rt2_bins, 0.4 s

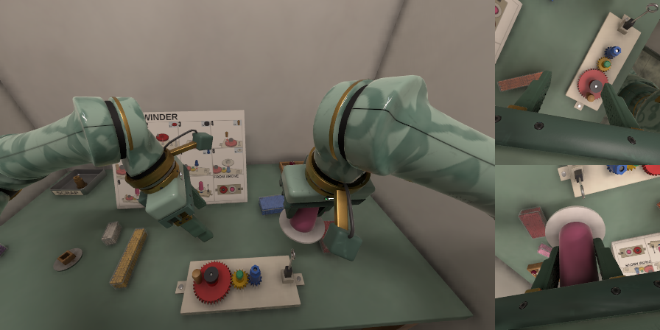R 454 9 191, 31 12 -94, -41 91 -1, 44. L 389 192 166, 23 -29 -93, -77 -64 1, 70. Base. Head 20 35. Camera 211 31 451, 76 28 -58, 35 -94 0

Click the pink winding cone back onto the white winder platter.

0 87 142 129 126 132 158 177 132 169 148 134 132 165 92 128 128 128 128 128
